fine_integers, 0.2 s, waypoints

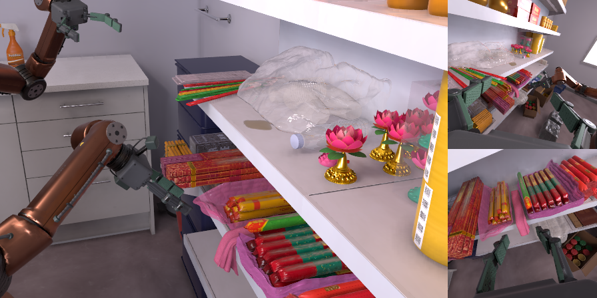R 638 -268 925, 72 5 -69, 1 -100 -6, 71. L 514 175 1263, 50 -81 -30, -86 -51 -7, 138. Camera 412 -1279 1491, 29 87 -39, 95 -31 1
63843,-26773,92519,-28384,200,-12064,7081,51419,17535,126347,18571,-11305,14238,13799

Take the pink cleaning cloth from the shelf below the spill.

67342,-25426,86787,-29148,-20,-11210,6997,51414,17532,126350,18548,-11307,14242,13800
